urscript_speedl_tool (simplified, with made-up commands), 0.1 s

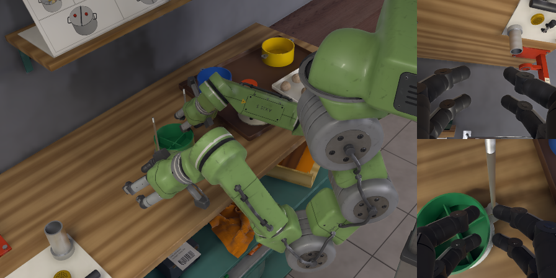R -109 901 1085, -35 78 52, 86 6 50, 13, tips 18 -14 147, 18 15 147, -18 14 147, -18 -14 147. L -176 721 676, -63 67 41, -54 0 -84, 35, tips 18 26 147, 18 -26 146, -18 -26 146, -18 26 146. Base. Camera 997, -4 67 74, 100 6 0

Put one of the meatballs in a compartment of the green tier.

right: speedl(in_tool([0.031, -0.004, -0.037, -0.01, -0.04, 0.05]), a=5)
right: rq_move(227)
right: set_thumb([0.000, -0.010, 0.000])
right: set_index([0.000, 0.000, 0.000])
right: set_middle([0.000, 0.013, -0.001])
right: set_ring([0.000, -0.010, 0.000])
left: speedl(in_tool([0.000, 0.000, 0.000, 0.00, 0.00, 0.00]), a=5)
left: rq_move(182)
left: set_thumb([0.000, 0.000, 0.000])
left: set_index([0.000, 0.000, 0.000])
left: set_middle([0.000, 0.000, 0.000])
left: set_ring([0.000, 0.000, 0.000])
set_base([0.000, 0.000, 0.00])
